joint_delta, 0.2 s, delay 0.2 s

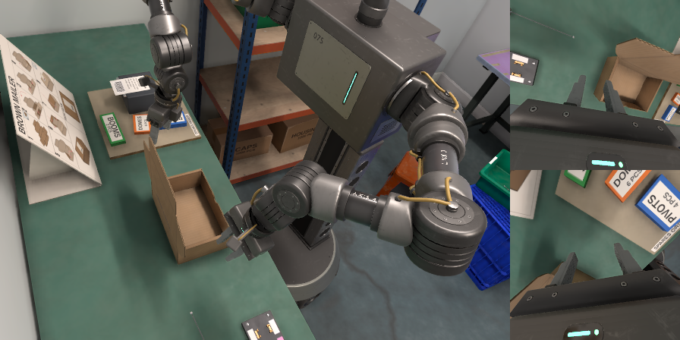R joints 105 32 -123 119 -65 -10 52, 479 -252 117, 15 -6 -99, -85 -53 -9, 68. L joints 104 38 -112 114 -54 -9 -17, 548 190 174, 30 -25 -92, -5 -97 25, 34. Torso joints 775. Camera 859 498 973, -48 -44 -76, -79 59 16

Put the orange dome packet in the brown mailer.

R507638491426486585665500 L501522501493512523490500 T501
